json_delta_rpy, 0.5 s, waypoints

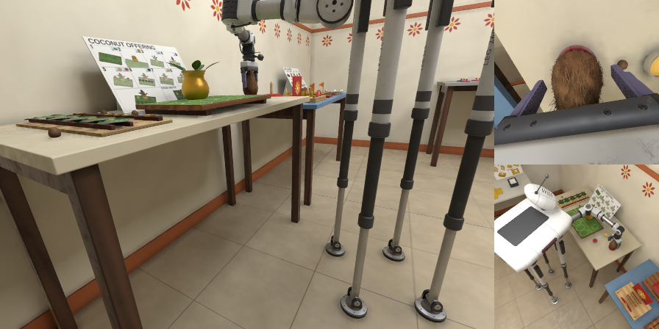R 578 -461 852, -1 1 -100, 40 92 1, 110. Base. Camera 409 907 866, 14 -93 -33, -99 -14 -5

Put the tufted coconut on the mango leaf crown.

{"arm": {"position": {"x": -0.3, "y": 0.4, "z": 5.5}, "rotation": {"roll": -0.3, "pitch": 0.0, "yaw": 0.2}, "grip": 0.62}, "base": {"forward": 0.5, "left": 0.4, "turn_left": 0.0}}
